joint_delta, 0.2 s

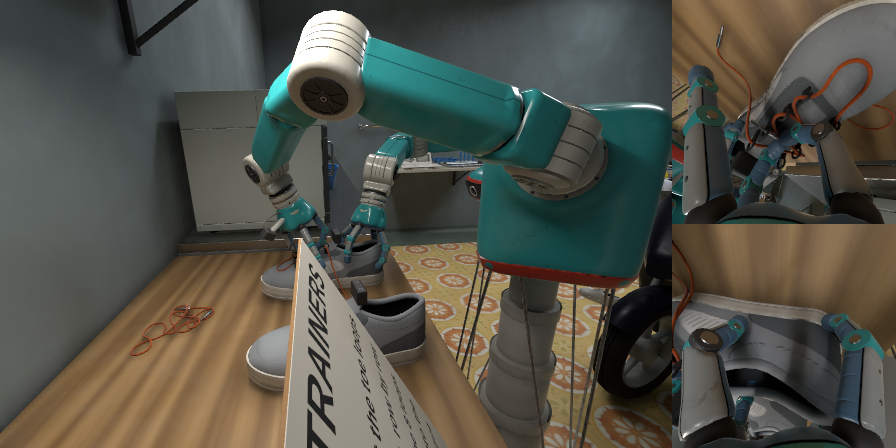R joints 92 8 -82 86 80 -58 -73, 369 172 53, 9 39 -92, -99 16 -3, 91, tips 0 -57 123, 59 0 123, 0 48 123, -54 0 123. L joints 107 56 -122 88 -35 65 64, 450 237 88, -31 -29 -91, 70 58 -42, 0, tips 0 4 113, 89 0 115, 0 -6 113, -90 0 114. Torso joints 458. Base. Camera 100 817 364, 43 -85 -30, -89 -45 -3

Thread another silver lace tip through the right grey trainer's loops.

R497501501498504501498485t500536494i458486494m492467492r548488486 L502506498507498499500500t500480478i496500503m500528469r506500504 B500500500
